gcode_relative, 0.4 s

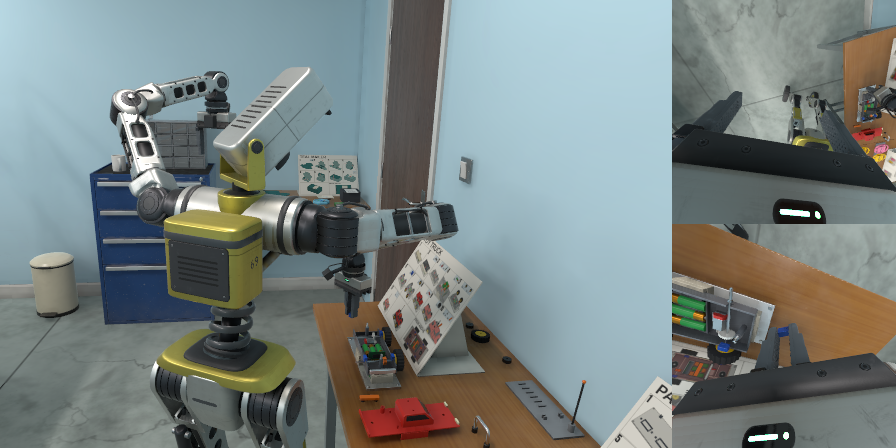R 394 -153 85, 0 0 -100, 48 88 0, 15. L 420 313 518, 0 0 -100, 0 -100 0, 110. Base. Camera -853 -539 721, 91 32 -27, 35 -94 4

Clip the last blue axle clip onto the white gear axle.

T1 G91 G1 X-59.7 Y-31.5 Z7.5 A0.0 B-0.1 C-22.4 S0.0
